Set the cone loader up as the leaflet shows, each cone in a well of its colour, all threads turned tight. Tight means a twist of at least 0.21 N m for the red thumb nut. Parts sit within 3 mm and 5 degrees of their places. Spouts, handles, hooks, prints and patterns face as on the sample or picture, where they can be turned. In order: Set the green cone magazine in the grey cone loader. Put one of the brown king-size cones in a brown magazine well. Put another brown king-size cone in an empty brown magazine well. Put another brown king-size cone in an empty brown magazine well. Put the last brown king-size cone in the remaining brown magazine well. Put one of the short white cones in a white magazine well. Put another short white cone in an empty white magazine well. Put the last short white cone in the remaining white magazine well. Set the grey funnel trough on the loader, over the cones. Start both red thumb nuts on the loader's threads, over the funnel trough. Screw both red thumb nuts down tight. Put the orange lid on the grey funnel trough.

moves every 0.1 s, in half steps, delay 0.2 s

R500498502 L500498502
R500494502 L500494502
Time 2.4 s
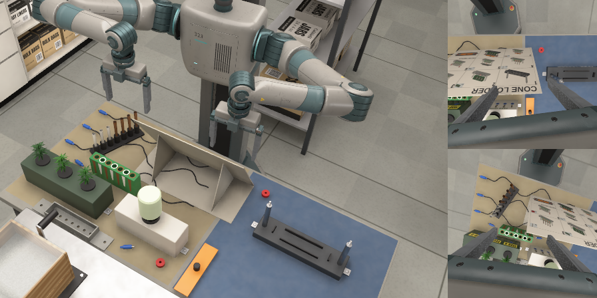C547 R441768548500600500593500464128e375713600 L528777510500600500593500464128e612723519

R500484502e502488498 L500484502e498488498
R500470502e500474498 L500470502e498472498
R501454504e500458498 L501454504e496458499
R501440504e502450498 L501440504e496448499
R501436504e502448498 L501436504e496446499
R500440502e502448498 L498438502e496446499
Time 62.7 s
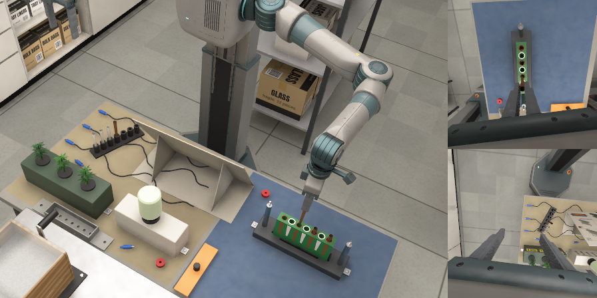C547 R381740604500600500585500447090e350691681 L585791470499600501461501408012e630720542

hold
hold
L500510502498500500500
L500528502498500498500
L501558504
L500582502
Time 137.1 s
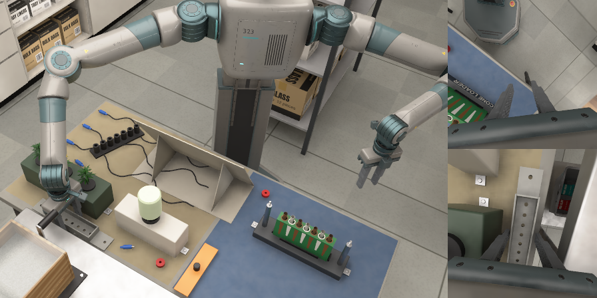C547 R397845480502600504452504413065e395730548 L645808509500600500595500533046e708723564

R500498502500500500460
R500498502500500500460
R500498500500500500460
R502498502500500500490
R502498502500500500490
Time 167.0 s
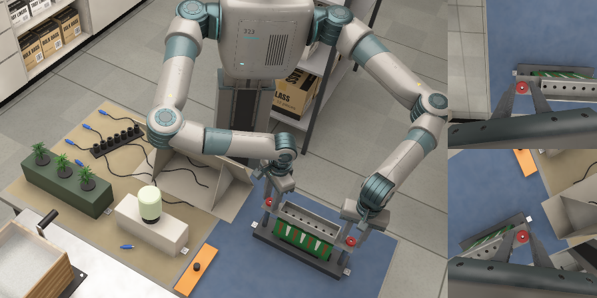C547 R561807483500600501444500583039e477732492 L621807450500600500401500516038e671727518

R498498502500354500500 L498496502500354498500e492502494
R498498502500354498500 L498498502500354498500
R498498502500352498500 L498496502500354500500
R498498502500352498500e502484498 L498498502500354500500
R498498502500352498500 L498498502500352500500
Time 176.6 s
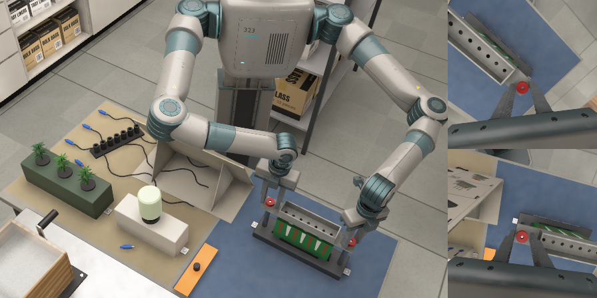C547 R561808483500600500598500480039e478721490 L621807450500600500583500555038e671731519

R498498502500352500500 L498498504500352500500
R498498502500362500500 L498498502500364500500e494508498
R498498502500382500500 L498498502500382498500
R498498502500412500500 L498496502500412498500
L498498502500448500500
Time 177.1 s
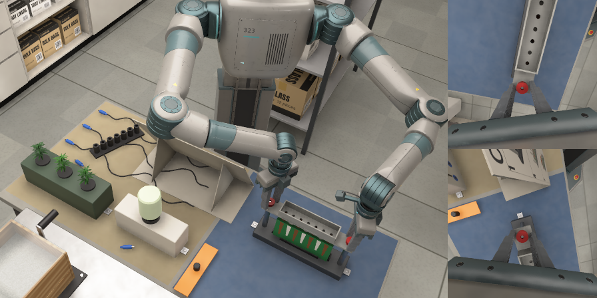C547 R561808484500600500569500573039e478719490 L621807450500600501497499600038e671733519

R498498502500476500500
hold
hold
hold
R498498502500500500462 L498496504500500500462
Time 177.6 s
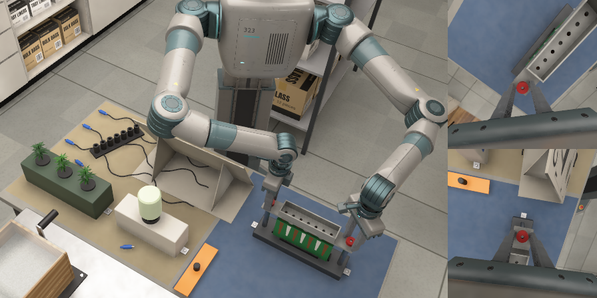C547 R561808484500600501544500590039e479719490 L621807450500600501467499594038e671734519

hold
hold
hold
R498498502500504500500 L498496502498506498500
R498498502500516500500 L498496502498532498500
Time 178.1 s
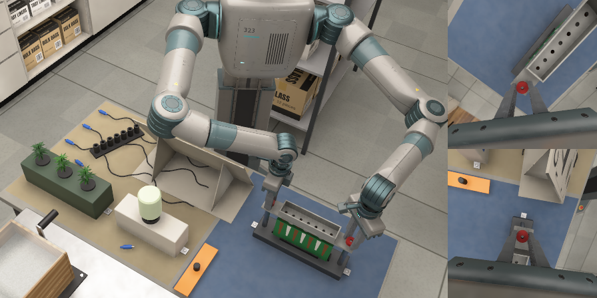C547 R561808484500600501544500590029e479719490 L621807450500600501467499594029e671734519

R498498502500536500500 L498498502500564500500
R498498502498572500500 L498498502500600500500
R498498502498608500500e500506500 L498498502500624500500e494490494
R498498502500632500500 L498498502500638500500
R498498502500642500500 L498498502500644502500
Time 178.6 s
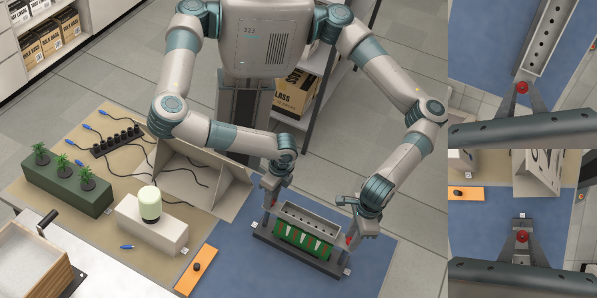C547 R561808484500600501571500570029e478720490 L621807450500600501514499599029e671733519

R498498502500646500500 L498498502500646502500
R498498502500646500500 L498498502500648502500e496492496
R498498502500646502500 L498498502500648502500
R500498502500648502500 L498498502500648502500
R500498502500648502500e504510500 L498498502500648502500e496490496
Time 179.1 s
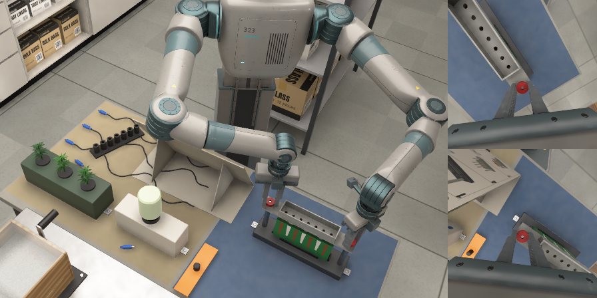C547 R561808483500600500597500476029e477722490 L621807450500600501592500539029e671731518

R500498502500648502500 L498498502500648502500
R500498502500648502500 L498498502500648502500
R500498502500648500500 L498498502500646502500
R500498502500648500500 L498498502500646502500e496492496
R500498502500646500500 L498498502500648502500
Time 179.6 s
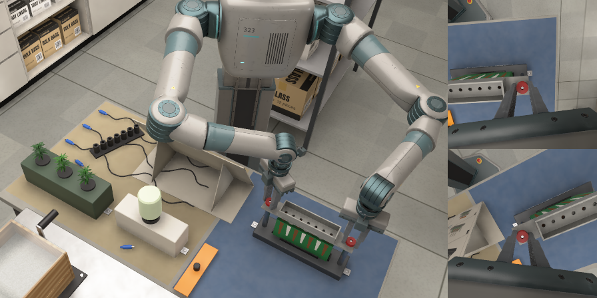C547 R560808484500600500528500404029e477725491 L621808450501600500580500440029e671729518

R500498502500646500500 L498498502500648502500
R500498500500648500500 L498498502500648502500
R500498500500648500500e502516502 L498498502500648502500e494492494
R500498500500642500500 L498498502500648500500
R500498500500616500500 L498498502500648500500
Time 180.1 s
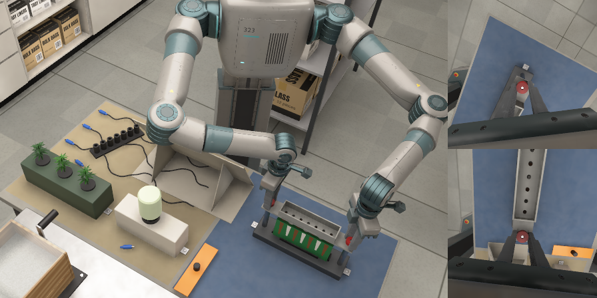C547 R560808484500600501431500427029e477728491 L621808450500600500489500401029e671728518

R500498500500588500500 L498498502500644500500
R498498502500574500500 L498498502500632500500
R498498504500572500500 L498496502500616500500e494494494
R498498504500572500500 L498496502500600500500
R500498504500570500500 L498496502500588500500
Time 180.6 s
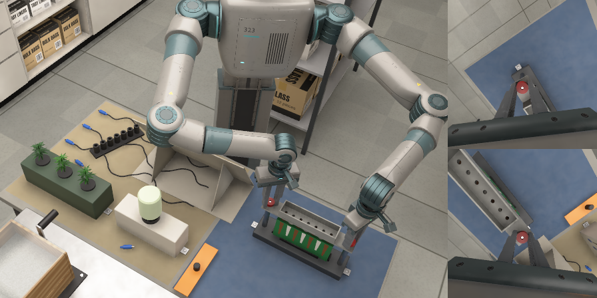C547 R561808483500600500401500486027e476731492 L621808450500600500412500452029e671727518

R500498502500552500500 L498496502500580500500
R500498502500532500500 L498496502500572500500
L498496502500552500500
hold
hold
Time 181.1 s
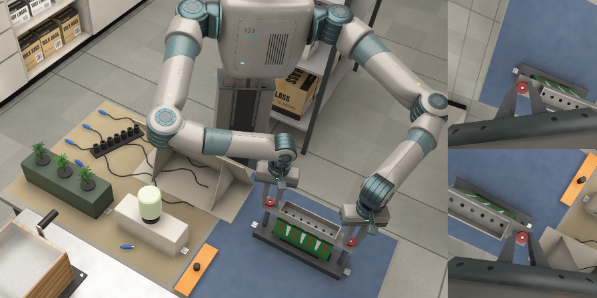C547 R561808483500600500401500517028e476732492 L621808450500600500400500505027e671726518

hold
hold
hold
R500498504500502500510 L498496504500504500511
hold
hold
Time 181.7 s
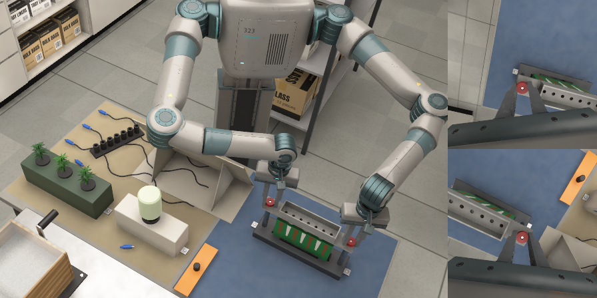C547 R561808483500600500402500518029e476732492 L621808450500600500400500509028e671726518

hold
R496492502 L498492502500500500500
R496480500 L498482502
R486464492 L510466500500494500500
R468454478 L530452500500486500500
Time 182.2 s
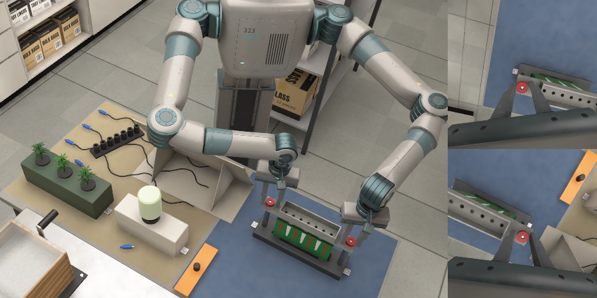C547 R561807484500600501402500519038e477732492 L621807450500600500401500510038e671726518

R442460458 L560450500500476500500e526474518
R416476438500498500500 L590460498500470500500e534476524
R400502427500498500504 L614480495500466500540
R392530423 L624506495500464500540
R392552423500498500500 L622528495500464500532
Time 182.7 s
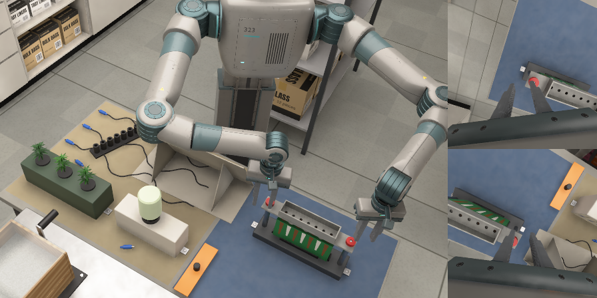C547 R549801474500600500402500518041e466727493 L634799449500600501400500495058e677721522

R394568425 L610544497500468498500
R394574429498498500500 L590544498500472498500
R394578431498498500500 L564536500498480498500
R396578431 L540522500
R398582433498498500500e474532516 L518510502498494498500
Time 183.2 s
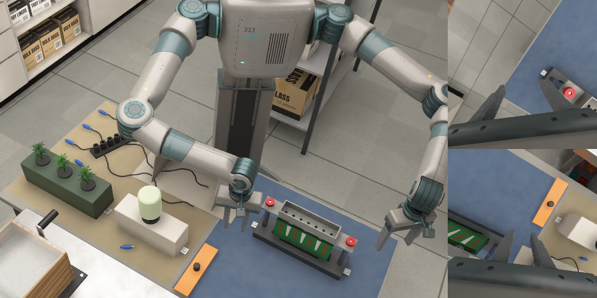C547 R528814459500600501401500517042e453733498 L655806448500600501404500473090e683725528

R402582435 Le494500494
R410582440498498500500
R424570450 L498496502500500500500
R444556464
R466534478
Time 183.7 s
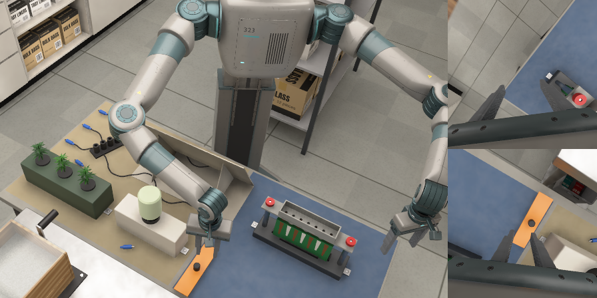C547 R509831445500600501401500516042e448739501 L658808448500600500404500471090e684725528

L500498502
R494506498 L500498502
hold
hold
hold
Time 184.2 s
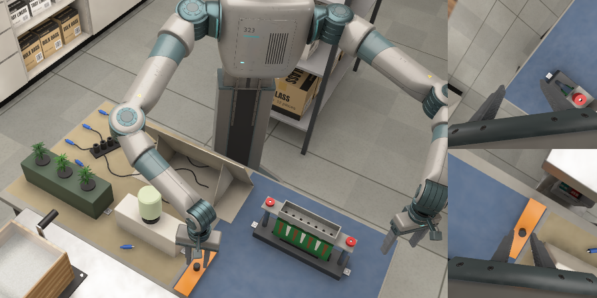C547 R504836442500600500401500516042e448742502 L658808448500600500404500471090e684725528

R498504504
R498512504
R498526504
R500538504
R500538504
R498530504
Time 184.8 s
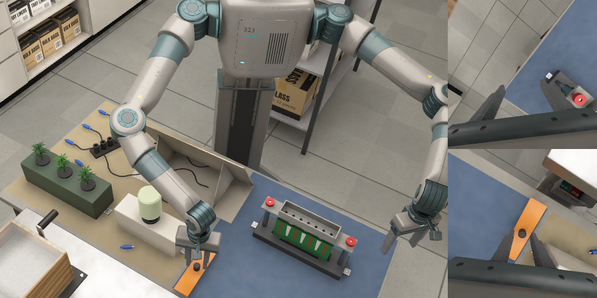C547 R504839443500600500401500516042e449744502 L658808448500600500404500471090e684725528

R498516502
hold
hold
hold
R500498502500498500460
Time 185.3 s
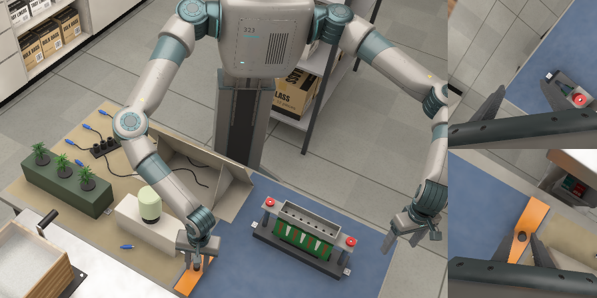C547 R504844443500600500401500516042e450746502 L658808448500600500404500471090e684725528

R500498502500498500460
R500498502500500500475
hold
R500492502500500500500
R498482504500496500500
R504466504500490500500
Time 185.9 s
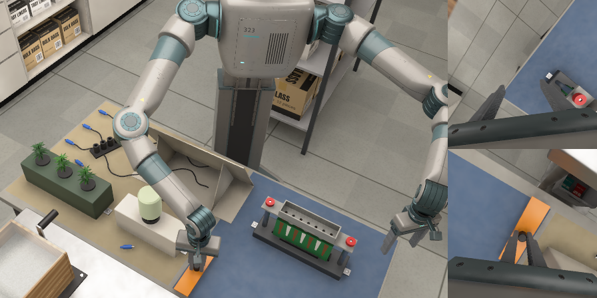C547 R504844443500600500401500515021e451746502 L658808448500600500404500471090e684725528

R514446506500480500500
R532428510500468498500
R550418516500460500500
R568416520500454500500
R582416524500452500500
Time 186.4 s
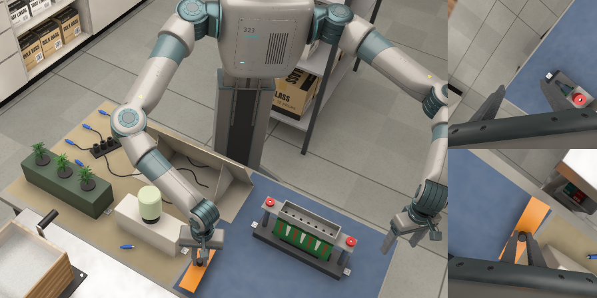C547 R509833444500600500400500500021e450740501 L658808448500600500404500471090e684725528

R590418524500450500500
R594422526502450500500
R596424528502450500500
R598426529500450498500
R598426529500450498500
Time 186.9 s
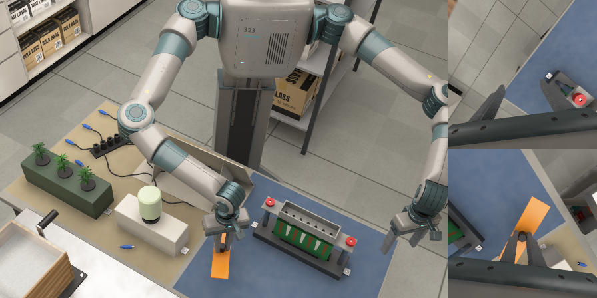C547 R527817448500600500406500465021e458732496 L658808448500600500404500471090e684725528

R596428530500450500500
R598430531500450500500
R600434533500450500500
R604436533500452500500
R604442533500452500500
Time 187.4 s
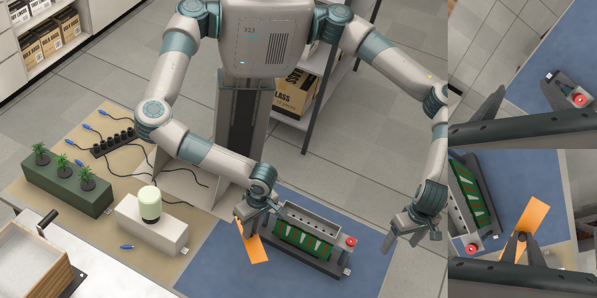C547 R548803454500600500424500435021e471725492 L658808448500600500404500471090e684725528

R606448533500450498500
R608456535500450498500
R610464535500450498500
R610476535500450500500
R606492535500452500500
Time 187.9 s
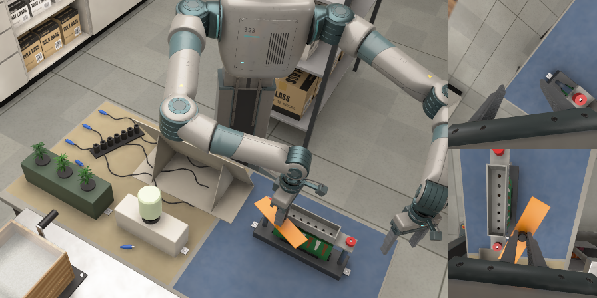C547 R570793460500600500452500412021e490720490 L658808448500600500404500471090e684725528

R596508534498456498500
R578518528498462498500
R554522520498472498500
R532516514500482498500
R514508508
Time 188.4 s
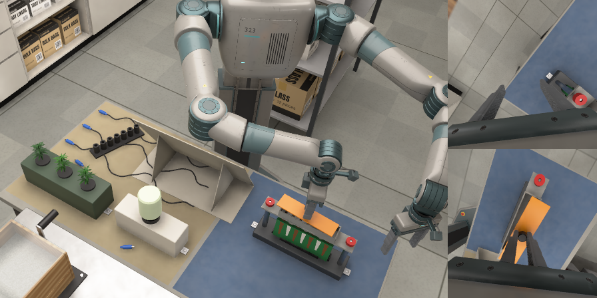C547 R589794466500600500480500402021e507721491 L658808448500600500404500471090e684725528

R504502506500496500500
hold
R498498502
hold
hold
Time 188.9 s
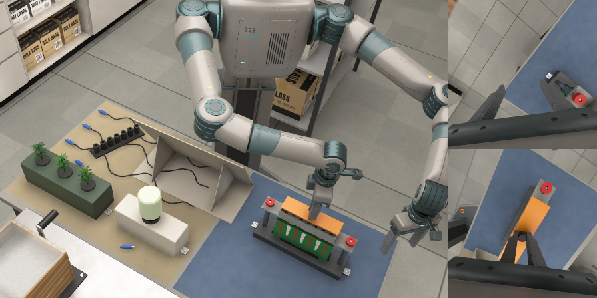C547 R591796467500600500484500401021e509722492 L658808448500600500404500471090e684725528

R496504502
R494512504
R494516504
R494516502
R496514502
R498512502
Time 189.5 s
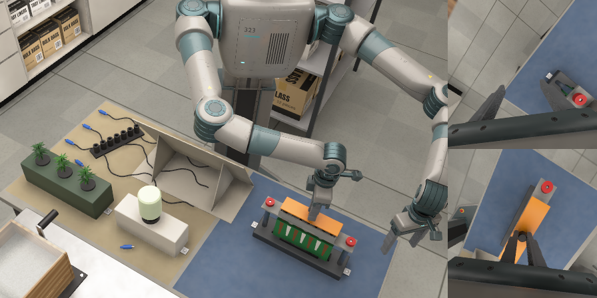C547 R591798467500600500484500401021e509723492 L658808448500600500404500471090e684725528

R498508502
hold
hold
hold
R498498502500500500513
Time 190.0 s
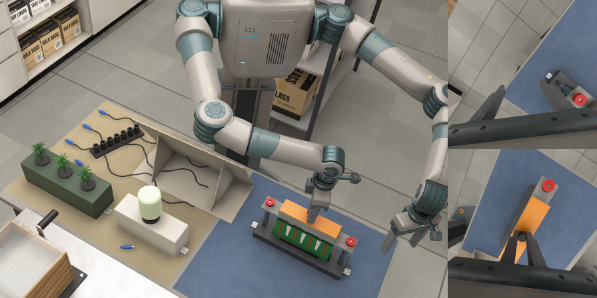C547 R590800467500600500484500401021e509724492 L658808448500600500404500471090e684725528

hold
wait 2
R498496504
R498488504
R496474504
R492450504
